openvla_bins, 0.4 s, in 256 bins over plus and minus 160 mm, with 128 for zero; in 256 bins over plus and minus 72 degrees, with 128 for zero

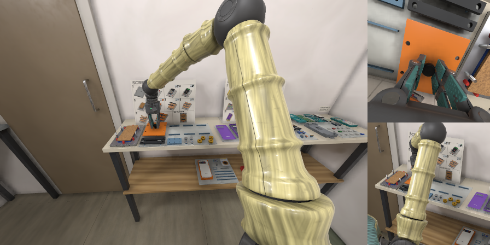R -181 11 775, 0 88 48, -100 2 -5, 25. Base. Head -35 28. Camera 431, 0 -88 -48

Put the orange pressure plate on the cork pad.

95 100 101 128 128 128 36 128 128 128 128 128
